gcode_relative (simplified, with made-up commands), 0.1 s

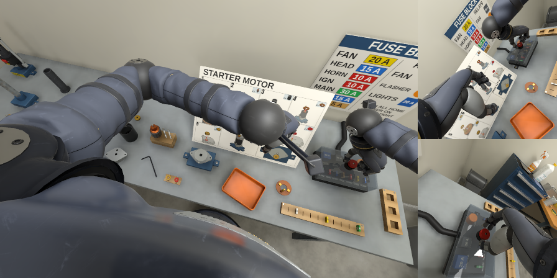R 500 -343 100, 0 0 -100, -12 -99 0, 32, tips 15 23 124, 24 70 125, 6 71 125, -10 40 66, -21 40 59. L 378 -50 254, 0 0 -100, -90 43 0, 44, tips 15 -17 124, 24 -77 125, 6 -77 125, -10 -40 66, -22 -39 60. Base. Head 23 63. Camera 108 24 708, 42 18 -89, 39 -92 0

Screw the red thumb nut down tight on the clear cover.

T1 G91 G1 X0.0 Y0.0 Z0.0 A0.0 B0.0 C9.9 S31.9
T2 G91 G1 X0.0 Y0.0 Z0.0 A0.0 B0.0 C0.0 S44.2
